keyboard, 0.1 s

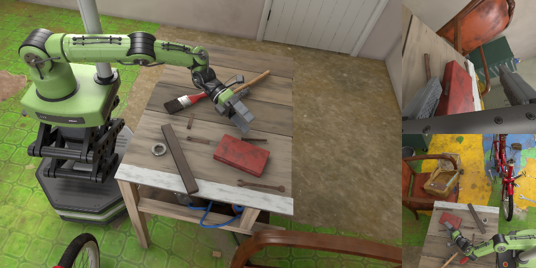R 193 717 615, 65 21 -73, -8 -93 -35, 94. Camera 804, 4 78 62, 100 -6 0

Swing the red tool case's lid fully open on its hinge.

> f5 s5
